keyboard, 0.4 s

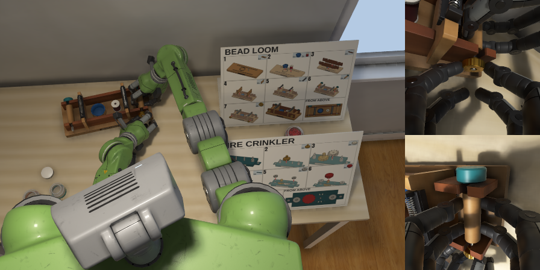R -212 1422 699, -48 87 -11, 84 50 20, 15, tips 18 -16 145, 18 16 145, -18 15 145, -18 -16 145. L -194 1432 625, 23 65 73, 83 -52 20, 22, tips 19 20 146, 18 -19 146, -18 -11 144, -18 11 144. Base. Camera 1469, 0 93 37, 100 0 0

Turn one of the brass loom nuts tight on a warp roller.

R> x15 L> a3 f2 s1 k6 j23 x16 thumb 0 -1 0 index 0 0 1 middle 0 1 0
